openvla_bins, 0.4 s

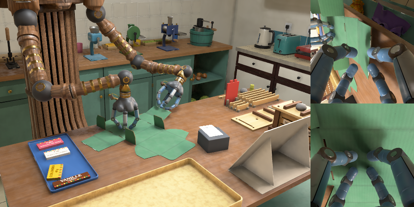R -164 127 1705, -3 92 39, 100 0 7, 35, tips 0 -28 179, 27 0 179, 0 27 179, -28 0 179. L 50 10 1915, -54 78 -32, -27 21 94, 36, tips 0 28 179, 28 0 179, 0 -28 178, -29 2 179. Base. Camera 807, 2 -92 -39

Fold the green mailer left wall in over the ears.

128 128 128 128 128 128 59 128 127 128 129 129 128 128 129 128 128 128 128 119 113 109 127 128 129 49 128 128 128 128 128 128 128 128 128 128 127 128 128 128 128
